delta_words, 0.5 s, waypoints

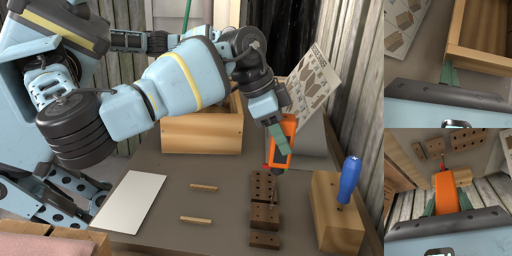R 184 326 565, 47 88 -8, 19 -1 98, 42. L 149 448 1189, -2 80 -60, -100 1 4, 0. Base. Camera 551, 0 46 89, 100 0 0

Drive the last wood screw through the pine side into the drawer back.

R down 8 tipaway 0 close 10 L left 1 near 2 tipaway 0 B500500500
